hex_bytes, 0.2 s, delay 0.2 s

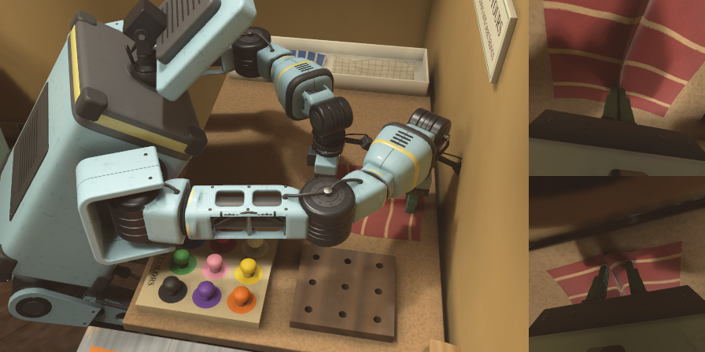R 324 916 913, 0 100 1, -18 0 -98, 31. L 135 916 956, 1 100 0, -19 0 -98, 2. Base. Camera 1730, -1 67 74, 100 1 0

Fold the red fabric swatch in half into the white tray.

8007FE7E67FE7E77E9D78800800800800800800F33800800800
